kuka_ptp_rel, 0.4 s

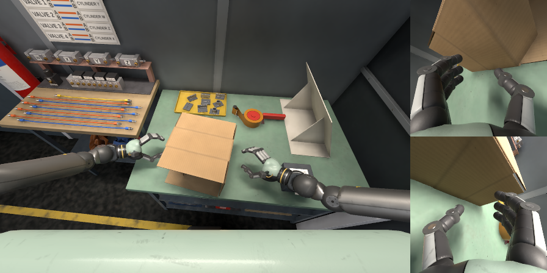R joints 48 72 -112 117 26 2 85, 444 -178 118, 61 68 -39, 64 -14 76, 57, tips 0 -37 145, 23 37 146, 0 37 147, -23 37 146. L joints 51 61 -102 83 13 41 94, 525 210 92, 34 -90 -29, -66 -1 -75, 59, tips 0 40 145, 23 -38 147, 0 -38 146, -23 -38 147. Torso joints 833. Base. Head 0 55. Camera 126 0 749, 57 0 -82, 0 -100 0

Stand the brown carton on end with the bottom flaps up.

R: PTP_REL {A1 -8.64, A2 -6.93, A3 -0.61, A4 -6.75, A5 15.36, A6 1.94, A7 3.30}
R: GRIP(59.6)
L: PTP_REL {A1 0.49, A2 -4.14, A3 1.28, A4 -6.31, A5 -1.25, A6 5.22, A7 2.75}
L: GRIP(59.6)
